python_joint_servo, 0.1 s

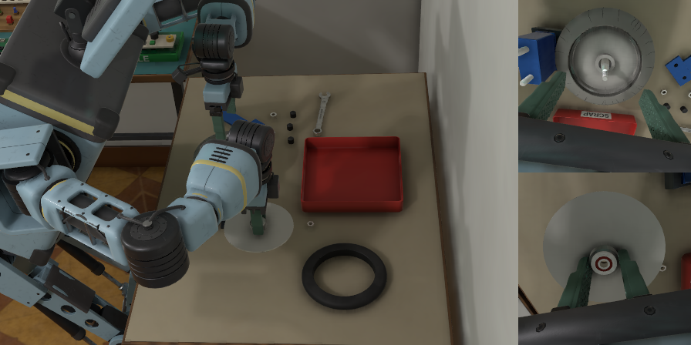R joints 130 42 -95 113 -84 88 -108, 465 -170 111, -1 0 -100, 1 100 0, 33. L joints 128 28 -81 124 -78 97 -90, 375 78 168, 0 0 -100, 11 99 0, 88. Torso joints 342. Base. Camera 678 -1379 1322, -12 74 -66, 99 9 -9
right.servo_j([2.263, 0.727, -1.664, 1.980, -1.462, 1.535, -1.885])
right.gripper.move(0.033)
left.servo_j([2.238, 0.497, -1.414, 2.158, -1.367, 1.687, -1.568])
left.gripper.move(0.088)
torso.move(0.342)
base.move(0.000, 0.000, 0.000)

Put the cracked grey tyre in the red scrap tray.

right.servo_j([2.202, 0.722, -1.731, 1.980, -1.548, 1.452, -1.880])
right.gripper.move(0.000)
left.servo_j([2.235, 0.499, -1.413, 2.158, -1.368, 1.685, -1.573])
